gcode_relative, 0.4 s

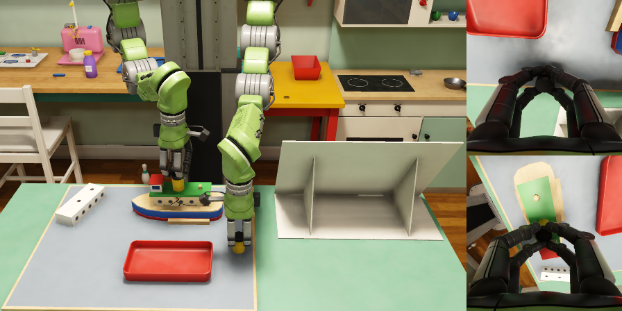R 447 -25 916, 0 0 -100, 98 -22 0, 6, tips 18 -13 144, 18 9 143, -18 10 143, -18 -9 143. L 597 137 823, 0 0 -100, -100 -3 0, 0, tips 20 6 146, 18 -8 146, -18 -7 146, -18 9 146. Base. Camera 1451 144 1585, -85 -2 -52, -2 100 0

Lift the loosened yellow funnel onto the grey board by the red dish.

T1 G91 G1 X-0.4 Y0.0 Z-6.4 A0.0 B0.0 C0.0 S20.7
T1 M100 (thumb) 0.0 -5.1 3.1
T1 M100 (index) 0.0 9.2 4.1
T1 M100 (middle) 0.0 7.5 3.3
T1 M100 (ring) 0.0 -9.1 4.2
T2 G91 G1 X0.3 Y0.0 Z-0.7
